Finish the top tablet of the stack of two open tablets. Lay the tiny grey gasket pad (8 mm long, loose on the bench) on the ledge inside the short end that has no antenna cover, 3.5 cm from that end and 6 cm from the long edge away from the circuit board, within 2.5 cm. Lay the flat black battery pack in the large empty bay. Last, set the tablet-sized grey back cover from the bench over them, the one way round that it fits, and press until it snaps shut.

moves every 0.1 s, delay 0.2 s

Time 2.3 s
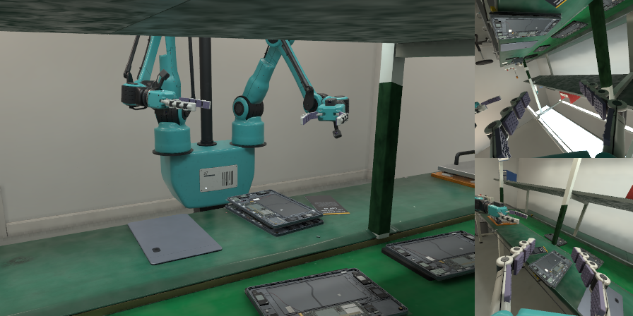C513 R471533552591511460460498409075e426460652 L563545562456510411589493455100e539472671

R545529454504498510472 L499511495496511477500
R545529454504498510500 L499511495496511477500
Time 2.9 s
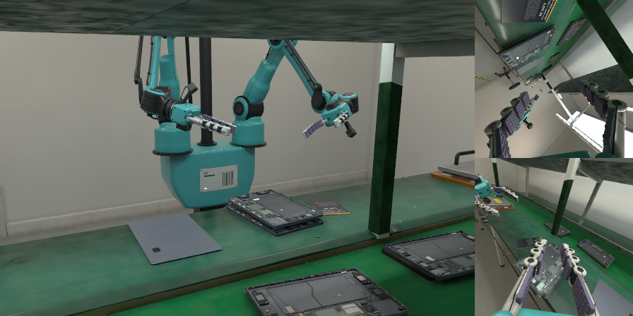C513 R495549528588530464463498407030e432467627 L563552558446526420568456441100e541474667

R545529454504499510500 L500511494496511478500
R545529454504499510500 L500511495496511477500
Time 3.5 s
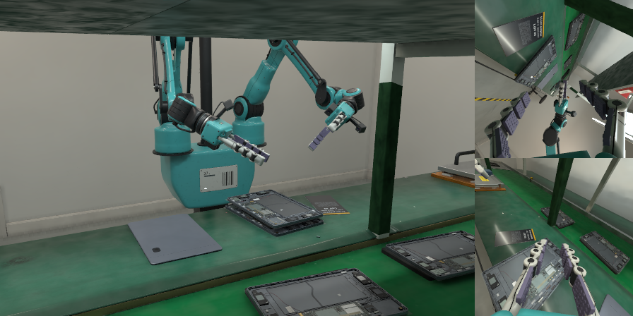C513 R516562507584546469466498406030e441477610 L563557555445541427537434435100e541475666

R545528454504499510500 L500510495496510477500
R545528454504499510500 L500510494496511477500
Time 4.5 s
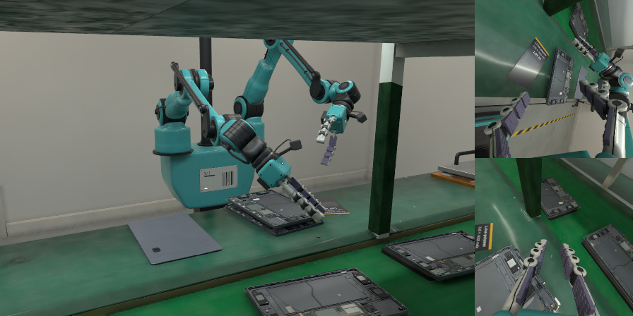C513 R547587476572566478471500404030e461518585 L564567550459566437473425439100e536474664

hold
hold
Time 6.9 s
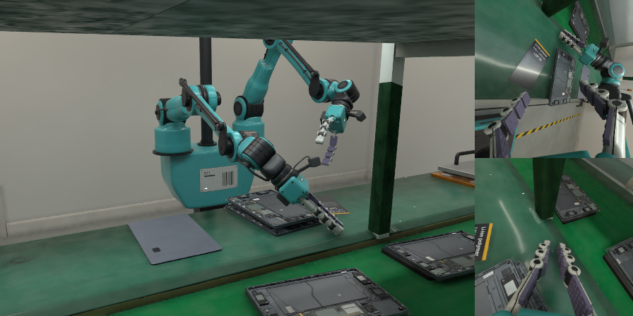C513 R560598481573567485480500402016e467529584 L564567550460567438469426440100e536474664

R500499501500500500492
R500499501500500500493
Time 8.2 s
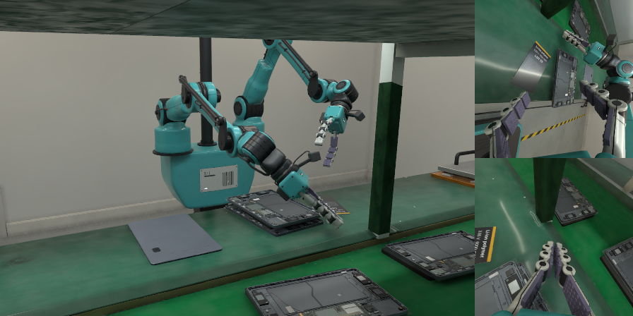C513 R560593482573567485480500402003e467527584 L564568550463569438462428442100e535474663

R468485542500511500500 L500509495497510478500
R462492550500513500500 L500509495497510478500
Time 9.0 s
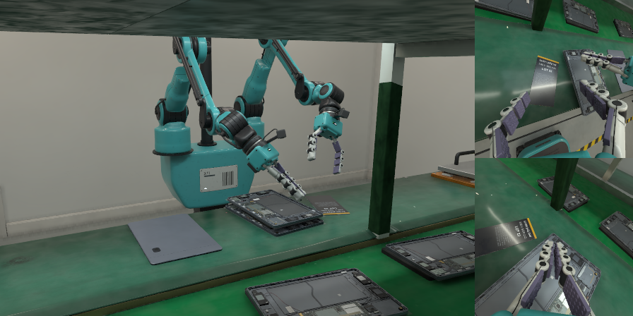C513 R538585508567566467455500410003e457487604 L565576545485577439420454461100e531473662

R458499555500515500500 L500509494497510478500
R459500553500514500500 L500509494497510478500
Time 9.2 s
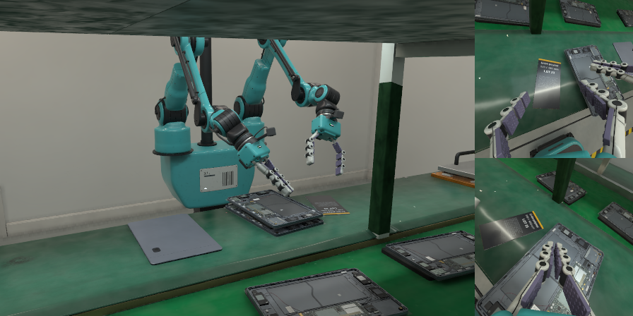C513 R531585517564567461448500415003e455481610 L565578544491578438413464467100e530473661

R464505547501512501500 L501509495497510478500
R471509538501510501500 L501509495497510479500
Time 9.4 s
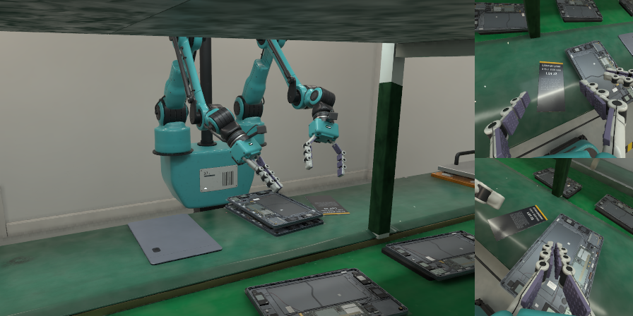C513 R523585528560566455440500420003e451474619 L565580543499578437406477474100e528474660

R481512524 L501507496497508482500
R490512513501504500500 L501505496498506487500
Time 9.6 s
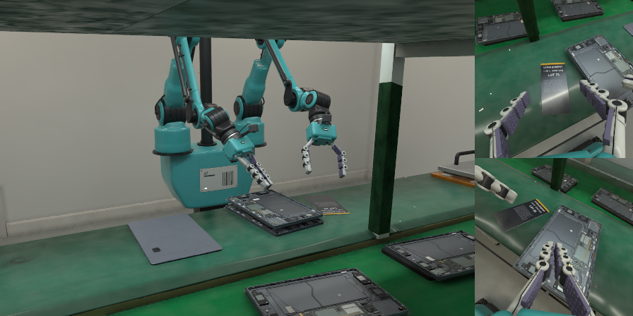C513 R517587535557567451435501424003e450472622 L565582542504576435403489480100e528474658

R496508505 L500502498
hold
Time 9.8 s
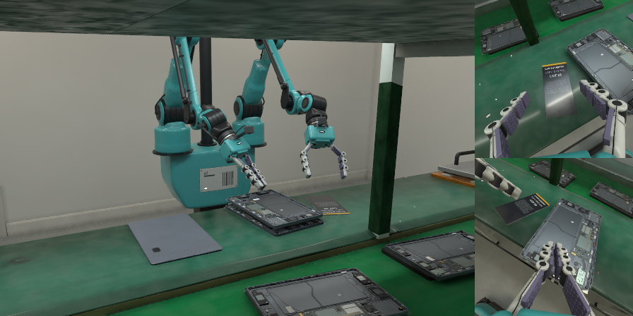C513 R515588538556567450433501426003e450471623 L565583542508575434402495483100e527474658

hold
L500498501499500499500
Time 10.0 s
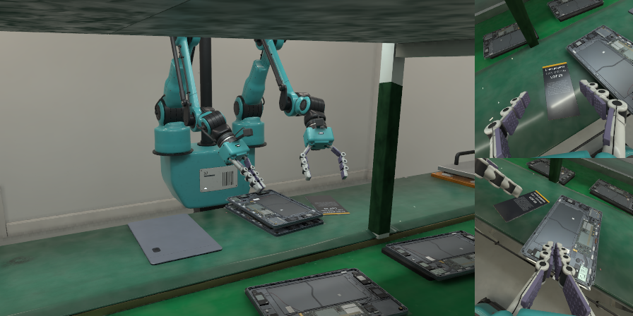C513 R515590538555567450432501427003e450472622 L565583541509574434401499485100e527475657

R500499501
hold
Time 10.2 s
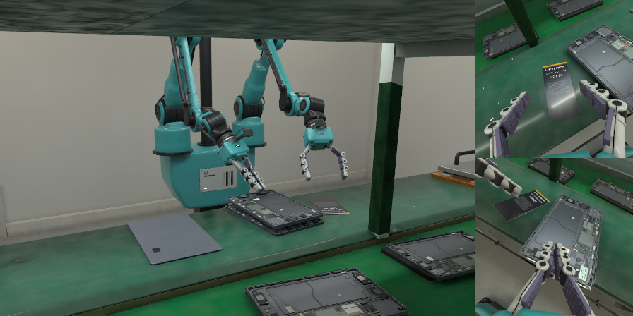C513 R514590538555567450432501427003e451472621 L565583541509574434401500485100e527475657

L499498501500500500500
hold
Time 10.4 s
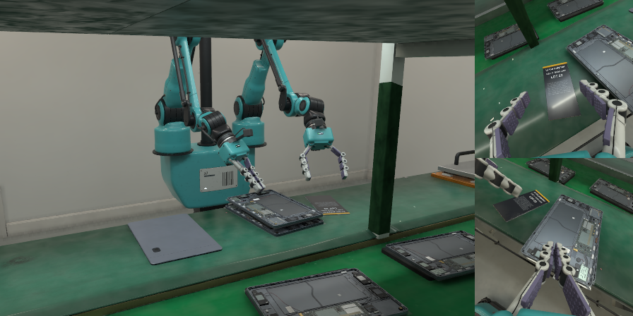C513 R515590538555567450432501427003e451472621 L566583541510574433401500485100e527475657

hold
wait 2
R500501501
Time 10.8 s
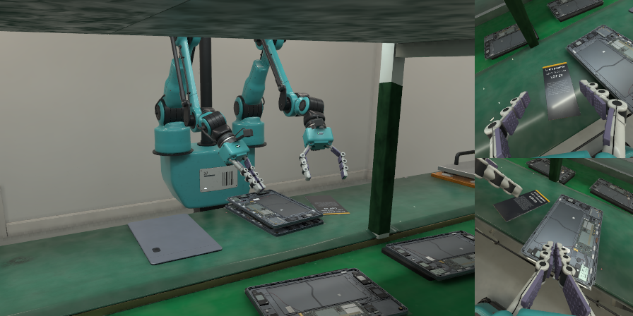C513 R515590538555567450432501427003e451472621 L565583541510574434401500485100e527475657

R500504501
R500505501
R500505501
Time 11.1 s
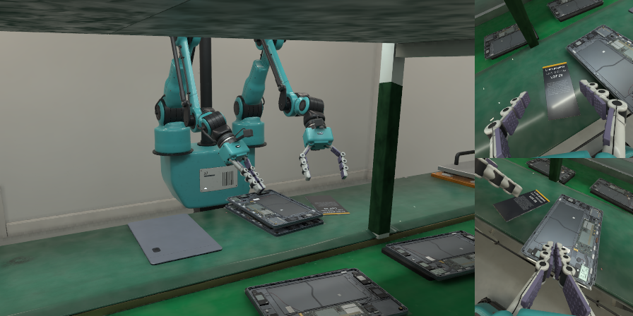C513 R515591538555567450432501427003e451472621 L565583541510574434401500485100e527475657

hold
hold
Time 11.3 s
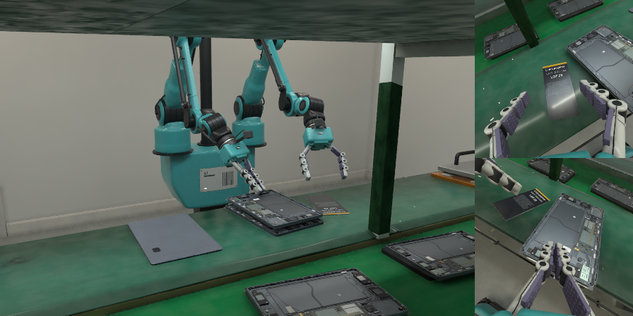C513 R515592538555567450432501427003e451473620 L565583541510574434401500485100e527475657

hold
hold
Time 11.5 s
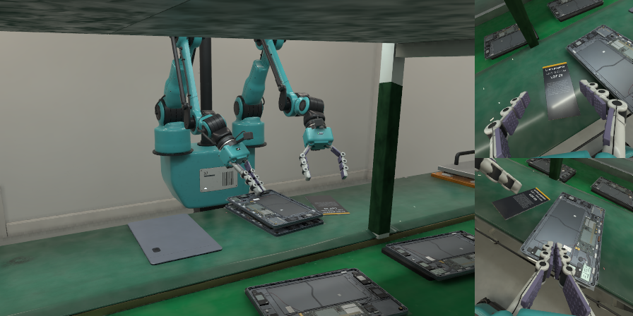C513 R515593538555567450432501427003e452474620 L565583541510574434401500485100e527475657

R499499500499499500510
R499499500499499500507
hold
R500499501500500500500
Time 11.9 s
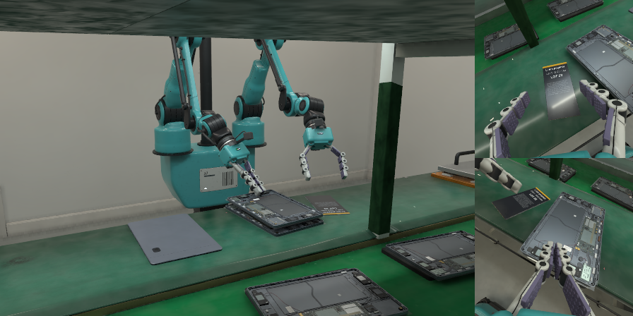C513 R515593539555567450432501426003e452474619 L565583541510574434401500485100e527475657

hold
hold
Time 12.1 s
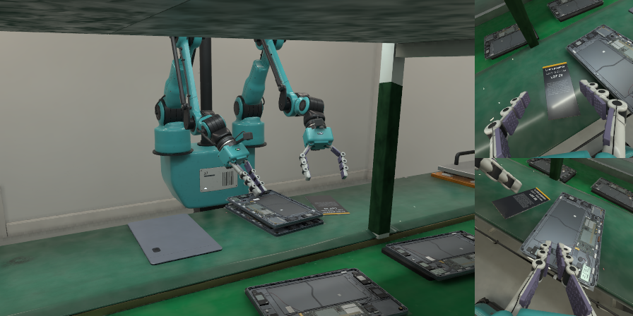C513 R515593538555567450433501426013e452474619 L565583541510574434401500485100e527475657

R500495501
R499489500
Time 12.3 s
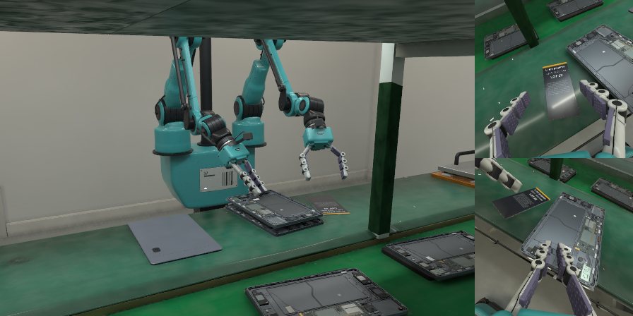C513 R515593538555567450433501426013e452474619 L565583541510574434401500485100e527475657

R495483497499499502487
R488478490497497504500
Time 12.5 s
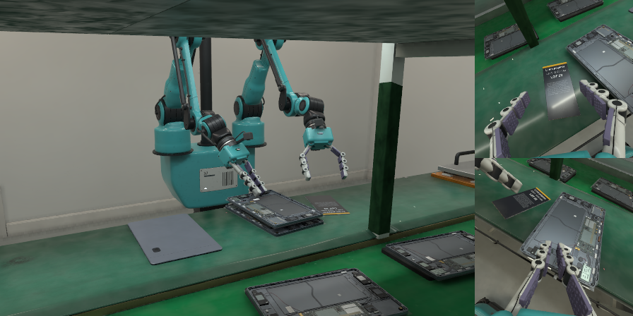C513 R515592538555567450433501426013e451473620 L565583541510574434401500485100e527475657

R478480481495494507500
R468486470492491511500
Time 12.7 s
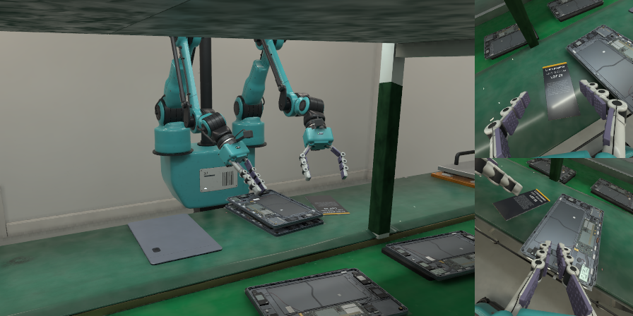C513 R514591538555567450433500426012e451472621 L565583541510574434401500485100e527475657

R459493462490488514500
R454498457489487515500
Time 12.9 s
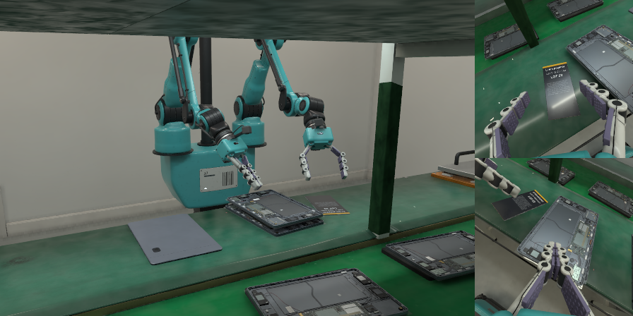C513 R512587536554568450435496424000e448471623 L565583541510574434401500485100e527475657

R452500455488486516500
R451501455488486516500
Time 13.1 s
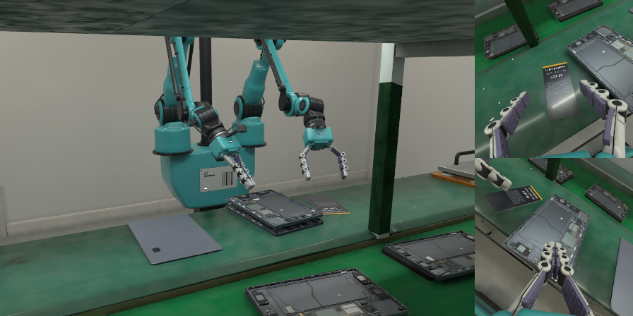C513 R506586530552569450440488421000e445470622 L565583541510574434401500485100e527475657

R452501455488486517500
R451500455488487517500
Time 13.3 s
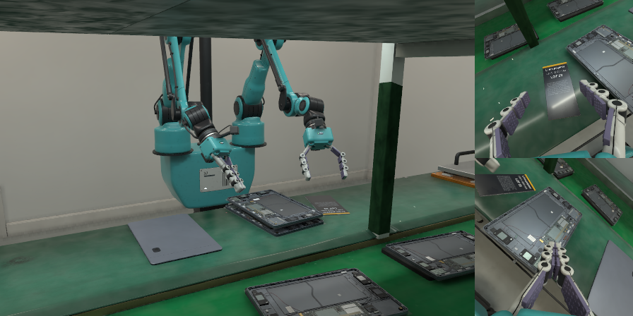C513 R498586522550570450448478417000e443471620 L565583541510574434401500485100e527475657

R452500455488487517500
R451500455488487517500
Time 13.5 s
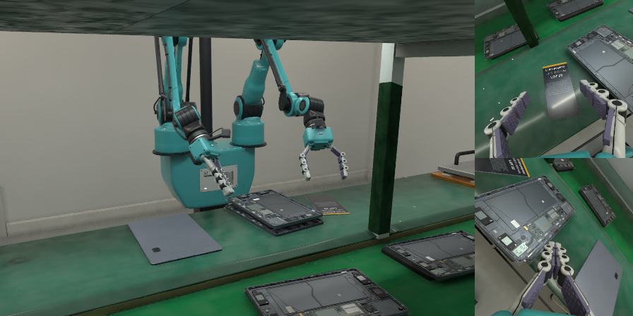C513 R490587515548571449458468415000e441473616 L565583541510574434401500485100e527475657

R452500455488486517500
R451500455488486517500
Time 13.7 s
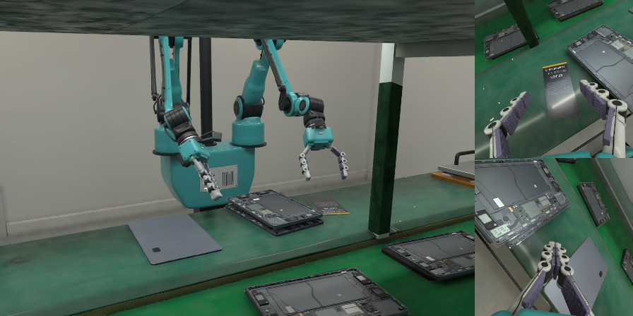C513 R481587505545572447470457415000e437475612 L565583541510574434401500485100e527475657

R452500455488486517500 L500499501
R452500455488487517500 L500500500
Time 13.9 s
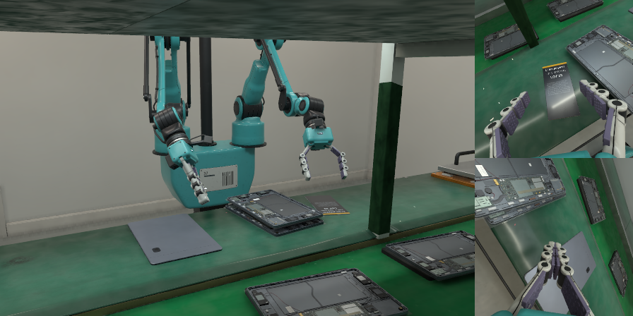C513 R475587500543573446479451416000e436476610 L565583541510574434401500485100e527475657

R452500455488487516500 L499501500
R452500455488487516500
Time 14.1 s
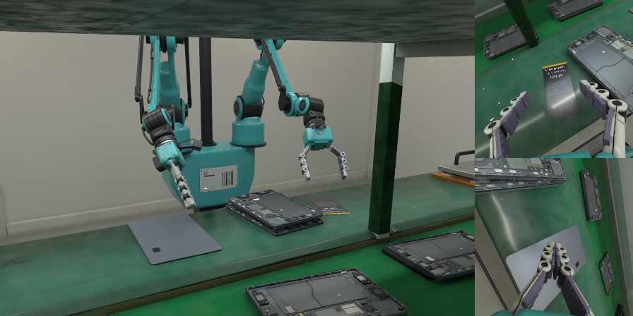C513 R467587492541573445490444418000e433479606 L565583541510574434401500485100e527475657

R452500456488486516500 L498500500
R453500457488487516500 L498500500
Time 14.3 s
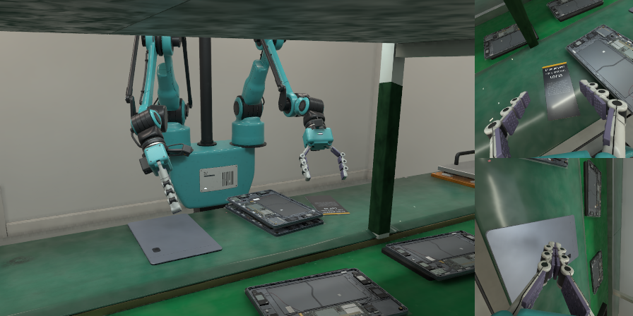C513 R459588484538573443502438422000e431482603 L565584541510574434401500485100e527475657

R459500462489488515500 L498501500
R468499470491491512500 L498501500
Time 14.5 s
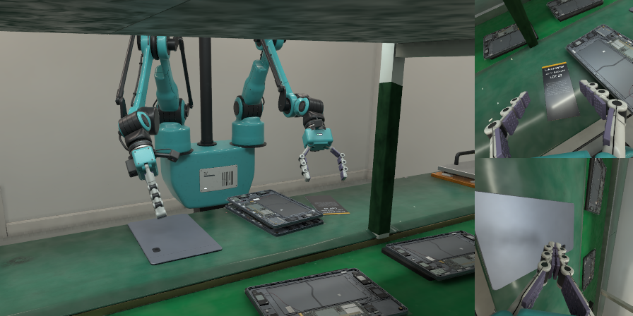C513 R451588477536572441514434426000e428485599 L565584541510574434401500485100e527475657

R479498480494494508500
R489498490
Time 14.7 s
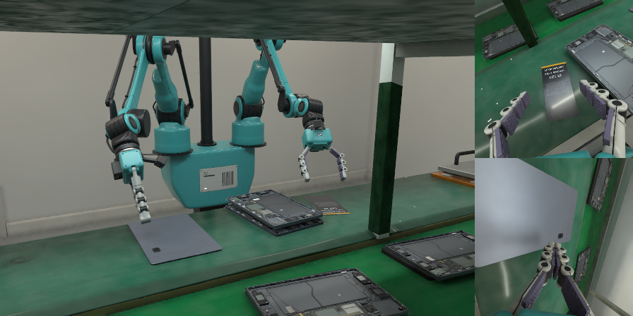C513 R444589470535572439525431432000e425489596 L564584540510574434401500485100e527475656

L500499501
hold
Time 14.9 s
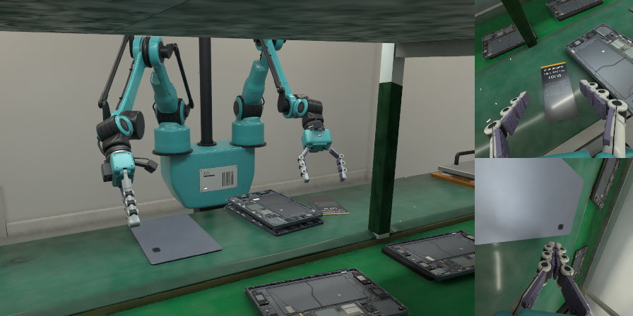C513 R440589465534571438532430436000e424491594 L564585540510574434401500485100e527475656

hold
hold
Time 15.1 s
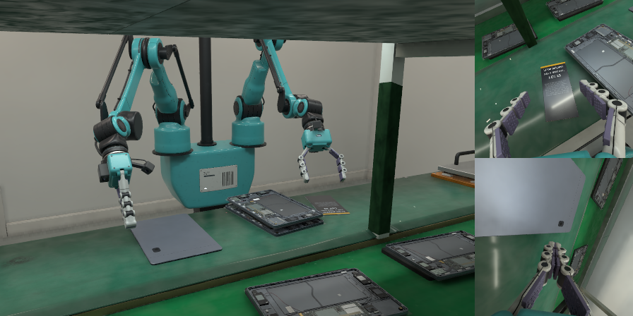C513 R439589464533571438533429437000e423492593 L564585540510574434401500485100e527475656

hold
hold
R501497502 L501498501
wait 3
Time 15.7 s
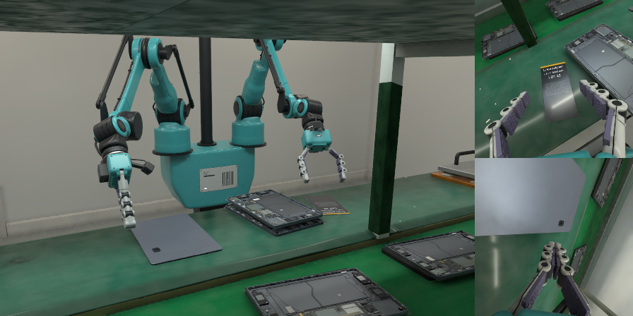C513 R439589464533571438533429437000e424492593 L564585540510574434401500485100e527476656

hold
R500497501 L501504498500500500495
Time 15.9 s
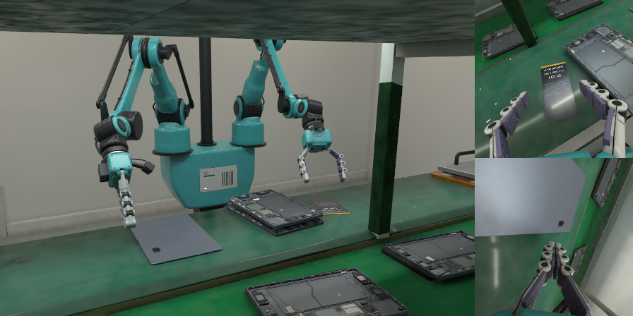C513 R439589464533571438533429437000e424491593 L564585540510574434401500485100e527476656

L500511493
L501521487500501500500
L501527482
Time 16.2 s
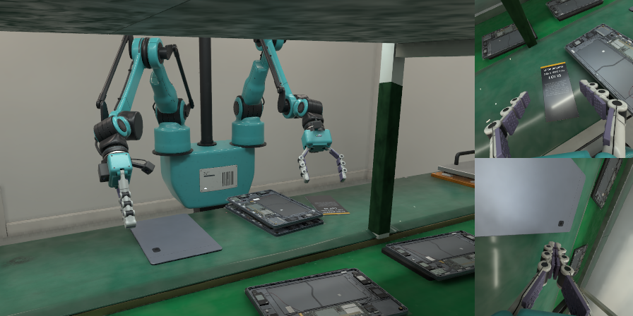C513 R439589464533571438533429437000e424491593 L564585540510574434401500485098e527476656

L501529482
L501526486
